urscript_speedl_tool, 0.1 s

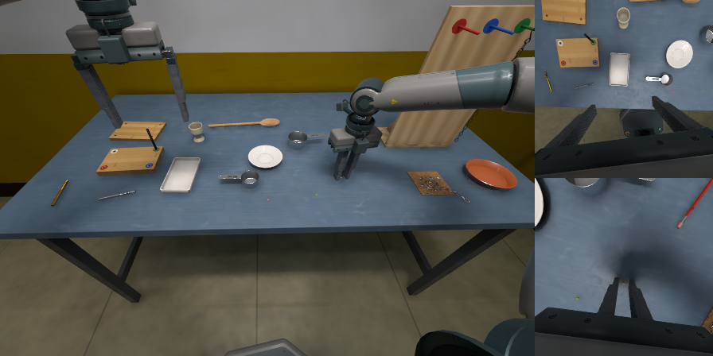R 238 497 498, 0 100 0, 98 0 19, 22. L -249 249 425, 0 100 0, 98 0 19, 128. Camera 509, 0 72 70, 100 0 0

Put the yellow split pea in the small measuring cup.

speedl(in_tool([0.000, 0.001, 0.010, 0.00, 0.00, 0.00]), a=5) # right
rq_move(217) # right
speedl(in_tool([0.000, 0.000, 0.000, 0.00, 0.00, 0.00]), a=5) # left
rq_move(0) # left
